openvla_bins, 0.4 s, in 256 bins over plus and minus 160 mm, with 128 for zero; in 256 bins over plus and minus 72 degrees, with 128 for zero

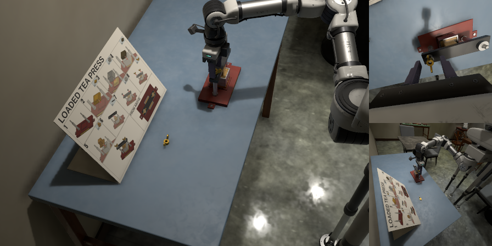R 104 -183 1398, 7 63 78, 38 -74 56, 48. Base. Camera 1127, -6 -62 -78

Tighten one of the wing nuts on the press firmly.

121 112 134 128 128 128 111 128 128 128
